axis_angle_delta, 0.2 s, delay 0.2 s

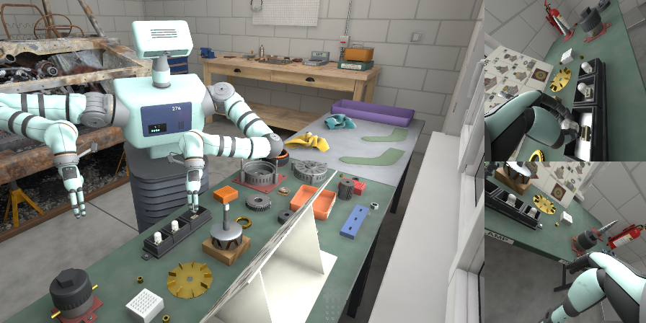R 374 -321 113, -12 0 -99, 99 0 -12, 81, tips 13 -10 103, 18 89 104, 3 90 105. L 454 -8 66, 0 0 -100, -97 25 1, 11, tips 12 -29 104, 20 -52 105, 4 -53 105. Base. Camera 1235 -213 606, -81 39 -43, 43 90 1

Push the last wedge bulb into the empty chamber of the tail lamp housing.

right position: 0.0 0.0 0.0
left position: -0.2 0.0 -0.3; rotation: -0.04 -0.94 -0.35 2.6; gripper: 0.0; thumb: 0.2 -2.2 -0.9; index: -0.2 1.2 -0.4; middle: 0.0 1.0 -0.5
base: 0.0 0.0 0.0
